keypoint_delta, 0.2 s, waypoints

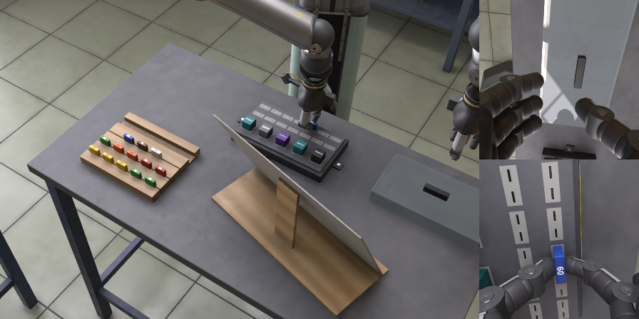R 178 1159 1132, 4 100 7, 56 -8 83, 3, tips 0 -11 143, 23 83 144, 0 10 145, -23 78 145. L 480 1020 919, 4 100 6, -54 7 -84, 29, tips 0 24 145, 23 -23 147, 0 -23 147, -23 -23 147. Base. Camera 2075, -1 76 66, 100 1 0

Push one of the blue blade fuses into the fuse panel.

R500500500501500505496501497t500500500i500502499m500499501r500501500 L500500499497500497502499504t500500500i500500500m500500500r500500500 B500500500
